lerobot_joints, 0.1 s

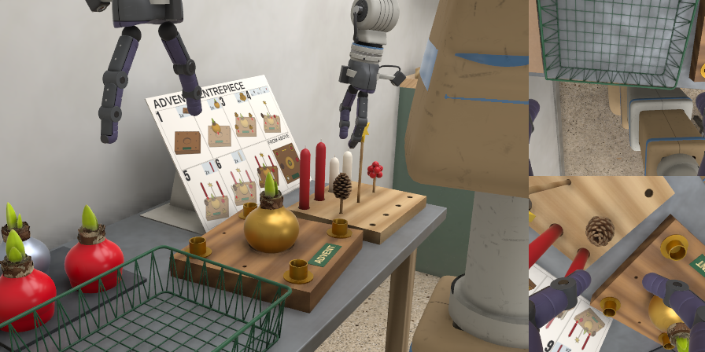R joints 97 66 -107 124 -72 -9 20, 331 -365 199, 15 6 -99, -59 81 -4, 42, tips 0 -30 146, 0 29 146. L joints 125 19 -114 106 -69 28 -95, 372 171 337, 0 0 -100, 0 -100 0, 126, tips 0 75 146, 0 -74 147. Torso joints 619. Base. Camera -11 650 464, 44 -84 -31, -89 -46 0
{"right_j1.pos": 97.3, "right_j2.pos": 66.3, "right_j3.pos": -107.5, "right_j4.pos": 123.9, "right_j5.pos": -71.7, "right_j6.pos": -9.1, "right_j7.pos": 19.8, "right_grip.pos": 34, "right_thumb_x.pos": 0.0, "right_thumb_y.pos": -29.8, "right_thumb_z.pos": 146.0, "right_index_x.pos": 0.0, "right_index_y.pos": 29.2, "right_index_z.pos": 146.4, "left_j1.pos": 124.9, "left_j2.pos": 18.7, "left_j3.pos": -114.4, "left_j4.pos": 105.7, "left_j5.pos": -69.2, "left_j6.pos": 28.1, "left_j7.pos": -94.9, "left_grip.pos": 100, "left_thumb_x.pos": 0.0, "left_thumb_y.pos": 74.6, "left_thumb_z.pos": 146.0, "left_index_x.pos": 0.0, "left_index_y.pos": -74.0, "left_index_z.pos": 146.6, "t1.pos": 619.0, "forward.pos": 0.0, "left.pos": 0.0, "turn_left.pos": 0.0}

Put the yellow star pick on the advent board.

{"right_j1.pos": 102.2, "right_j2.pos": 67.9, "right_j3.pos": -107.2, "right_j4.pos": 120.1, "right_j5.pos": -76.0, "right_j6.pos": -2.5, "right_j7.pos": 5.7, "right_grip.pos": 33, "right_thumb_x.pos": 0.0, "right_thumb_y.pos": -29.6, "right_thumb_z.pos": 146.1, "right_index_x.pos": 0.0, "right_index_y.pos": 29.8, "right_index_z.pos": 146.4, "left_j1.pos": 124.9, "left_j2.pos": 18.8, "left_j3.pos": -114.4, "left_j4.pos": 105.8, "left_j5.pos": -69.2, "left_j6.pos": 28.1, "left_j7.pos": -94.9, "left_grip.pos": 100, "left_thumb_x.pos": 0.0, "left_thumb_y.pos": 74.6, "left_thumb_z.pos": 146.0, "left_index_x.pos": 0.0, "left_index_y.pos": -74.0, "left_index_z.pos": 146.6, "t1.pos": 619.1, "forward.pos": -0.2, "left.pos": 0.1, "turn_left.pos": 0.0}
